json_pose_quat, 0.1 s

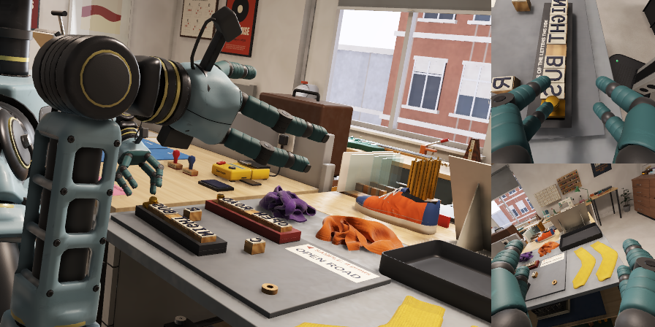R 383 -293 398, 85 51 -12, 44 -82 -37, 112, tips 19 -66 131, 19 66 131, -19 66 131, -19 -66 131. L 284 518 99, 32 -64 -70, -90 -44 -1, 51, tips 19 34 131, 19 -34 131, -19 -33 131, -19 34 131. Base. Camera 232 -885 458, 21 96 -19, 97 -19 13
{"right": {"position": [0.383, -0.293, 0.398], "rotation": [0.298, -0.746, -0.059, -0.593], "gripper": 0.112, "thumb": [0.019, -0.066, 0.131], "index": [0.019, 0.066, 0.131], "middle": [-0.019, 0.066, 0.131], "ring": [-0.019, -0.066, 0.131]}, "left": {"position": [0.284, 0.518, 0.099], "rotation": [0.202, 0.782, -0.487, 0.332], "gripper": 0.051, "thumb": [0.019, 0.034, 0.131], "index": [0.019, -0.034, 0.131], "middle": [-0.019, -0.033, 0.131], "ring": [-0.019, 0.034, 0.131]}, "base": [0.000, 0.000, 0.000]}

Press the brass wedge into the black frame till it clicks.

{"left": {"position": [0.284, 0.516, 0.099], "gripper": 0.052, "ring": [-0.019, 0.033, 0.131]}}
